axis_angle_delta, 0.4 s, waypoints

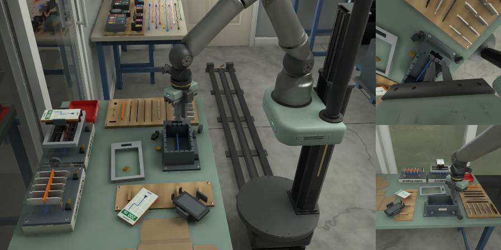R 507 212 947, 0 0 -100, -77 -64 0, 16. Base. Camera 571 1276 1674, -7 -81 -58, -100 8 1

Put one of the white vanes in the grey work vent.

position: -1.3 -6.6 -1.6; rotation: 0.00 0.01 1.00 35.2
base: 0.0 0.0 0.0
